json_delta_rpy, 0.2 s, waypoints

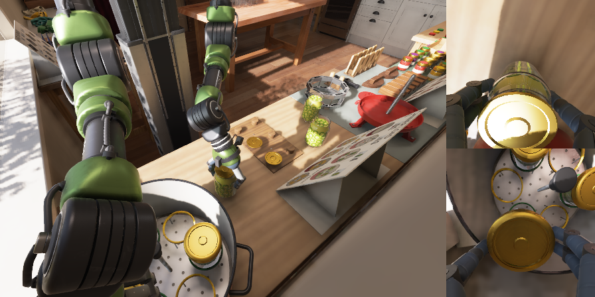R 652 -449 223, -1 0 -100, 14 99 0, 83, tips 0 -51 145, 12 50 147, -12 49 146. L 482 -92 82, 0 0 -100, 98 21 0, 69, tips 0 43 145, 12 -43 146, -12 -44 146. Base. Camera 787 -332 641, -54 41 -73, 62 79 -2

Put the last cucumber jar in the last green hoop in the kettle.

{"right": {"position": {"x": 0.5, "y": 2.2, "z": -83.8}, "rotation": {"roll": 0.0, "pitch": -0.7, "yaw": -0.2}, "grip": 0.55, "thumb": {"thumb_x": 0.0, "thumb_y": 34.2, "thumb_z": -4.6}, "index": {"index_x": 0.0, "index_y": -28.3, "index_z": -3.3}, "middle": {"middle_x": 0.0, "middle_y": -27.2, "middle_z": -2.8}}, "left": {"position": {"x": -0.2, "y": 0.8, "z": 2.7}, "grip": 0.44, "thumb": {"thumb_x": 0.0, "thumb_y": -32.6, "thumb_z": -7.8}, "index": {"index_x": 0.0, "index_y": 25.8, "index_z": -4.9}, "middle": {"middle_x": 0.0, "middle_y": 27.9, "middle_z": -5.0}}, "base": {"forward": -0.5, "left": 0.2, "turn_left": 0.0}}
